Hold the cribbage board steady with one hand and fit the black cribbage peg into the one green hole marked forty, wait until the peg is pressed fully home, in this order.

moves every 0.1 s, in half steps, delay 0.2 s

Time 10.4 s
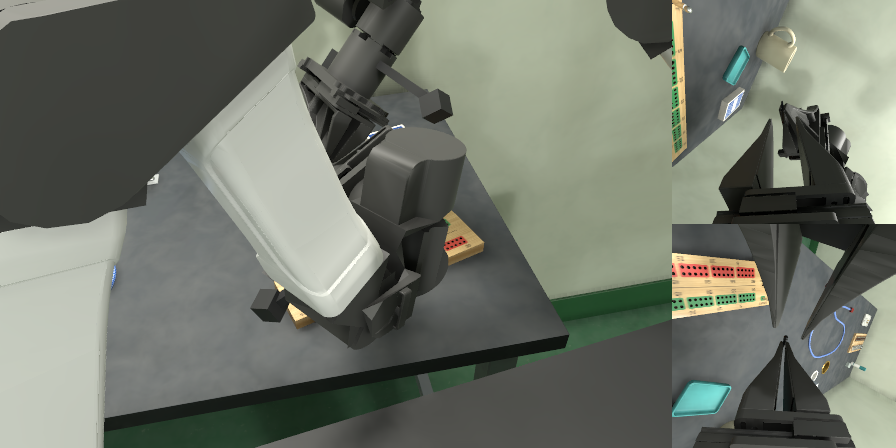C542 R488593374436570467437428470003 L493590369481513597442419500026

L500500506
hold
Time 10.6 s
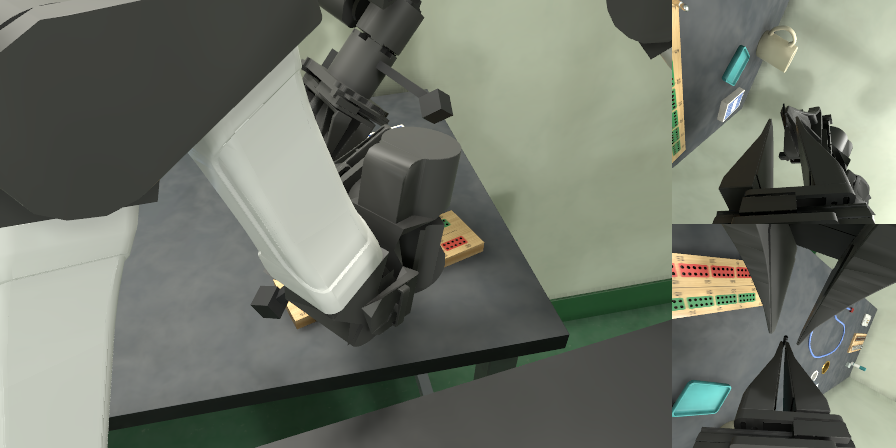C542 R488593374436570467437428470003 L493590370481513597442419500026

hold
L501500503500500500474
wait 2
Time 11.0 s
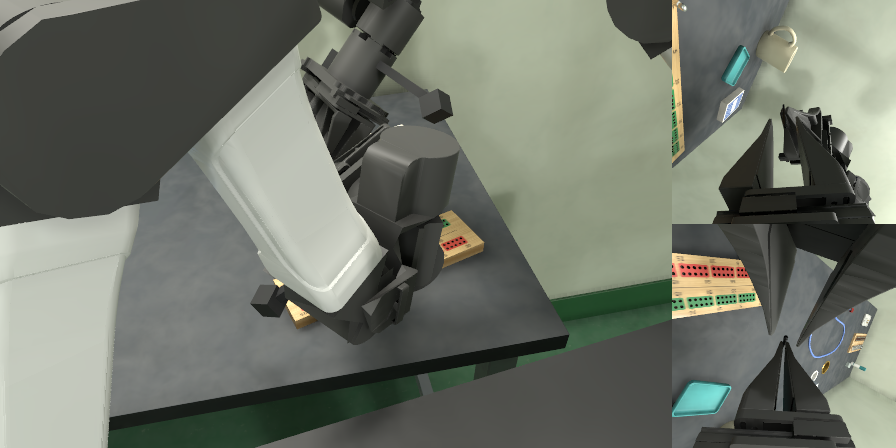C542 R488593374436570467437428470003 L493590370481513597442419500026

hold
hold
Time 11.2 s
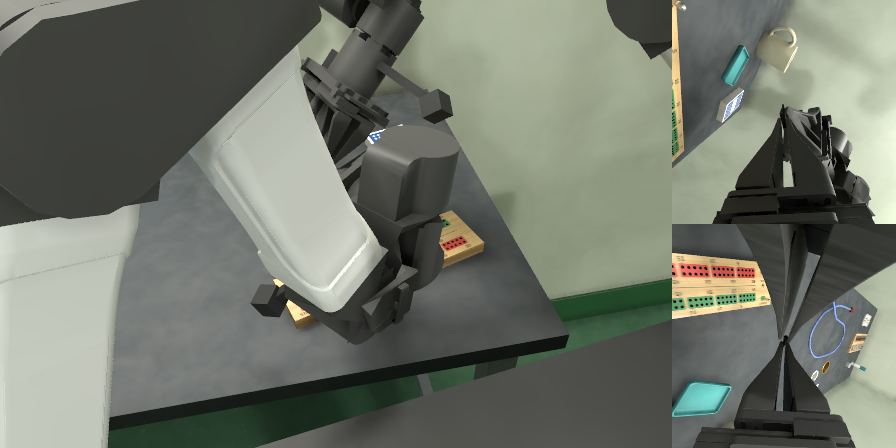C542 R488593374436570468437429470003 L493590370481513597442419500003

hold
R501504498498500499540
R501504498498500499540
R502504501497500501540
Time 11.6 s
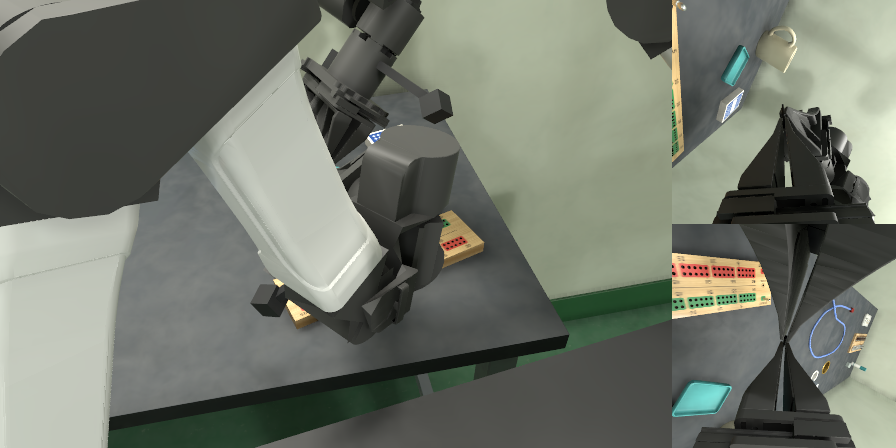C542 R488593374436570467437429470003 L493590370481513597442419500003

R501504498497500501540
R499506497498500499526
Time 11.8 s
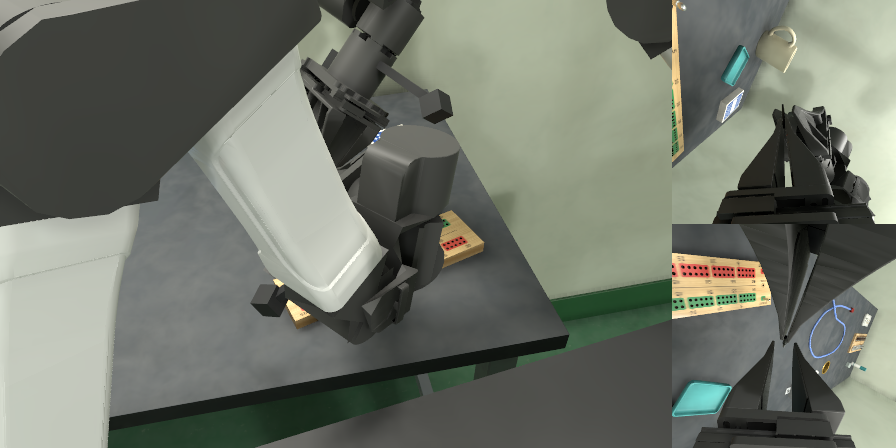C542 R488593374436570468437429470043 L493590370481513597442419500003

R502506501
hold
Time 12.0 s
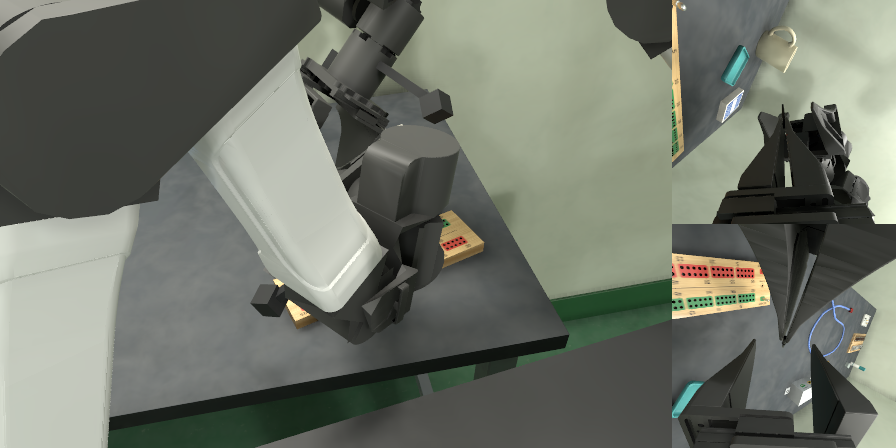C542 R488593374436569467437428470071 L493590370481513597442419500003

hold
R508494503502498501500 L498500499496502499500
R521476508506494502500 L493496491493504495500
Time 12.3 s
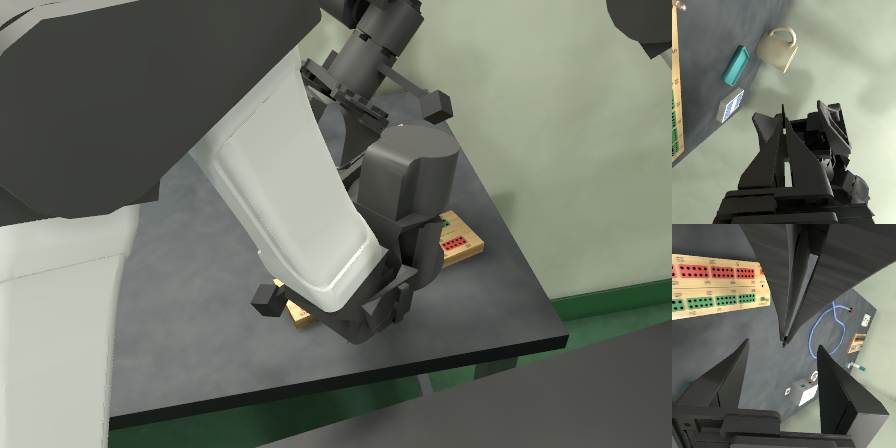C542 R488593374436570467437428470075 L493590370481513597442419500003

R528466510513488505500 L488492485490508492500
R527464512520484509500 L487492484486512491500
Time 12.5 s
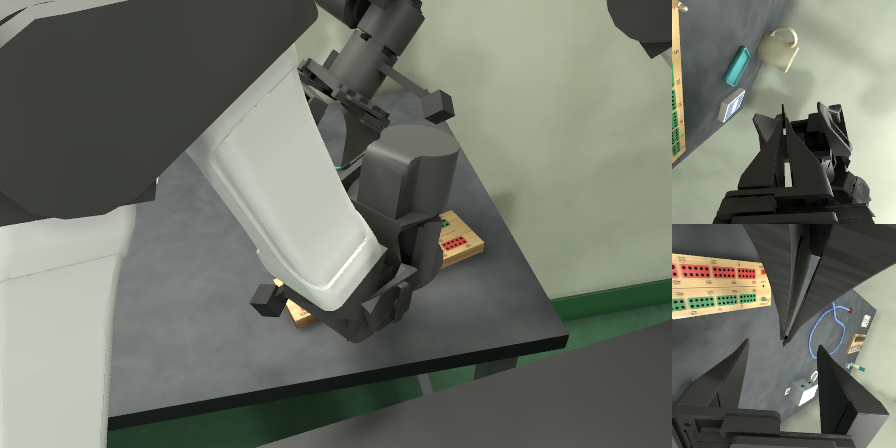C542 R490593375437570467438429468075 L492590370482516597441419502003

R528468510526478512500 L487496489483514489500
R531472507527474512500 L484498492479516488500
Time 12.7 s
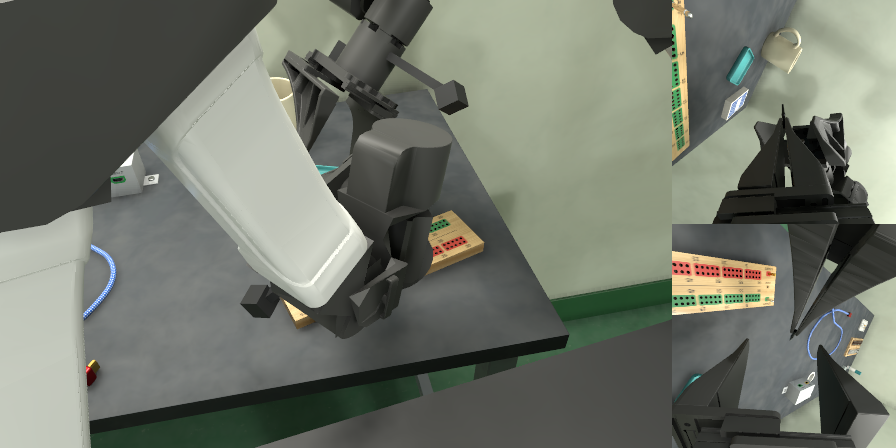C542 R492591375437570467440429463075 L492589369485519597439421506003

R536476507526472512500 L486498493478518485500
R538482507526472510500 L489496496478518485500
